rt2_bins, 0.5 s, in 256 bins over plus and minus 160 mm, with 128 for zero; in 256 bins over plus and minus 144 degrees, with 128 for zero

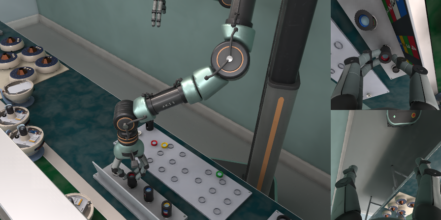R 432 -237 266, 0 0 -100, 0 100 0, 126, tips 0 -75 146, 12 74 147, -12 74 147. L 338 516 57, 0 0 -100, 88 47 0, 22, tips 0 20 145, 12 -19 146, -12 -18 146. Base. Camera 61 1229 893, 18 -77 -61, -97 -23 1

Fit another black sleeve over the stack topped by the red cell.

0 128 128 128 128 128 128 0 128 128 128 128 128 128 128 128 128 127 129 129 128 128 157 192 128 135 129 128 121 129 128 123 129 128 128 128
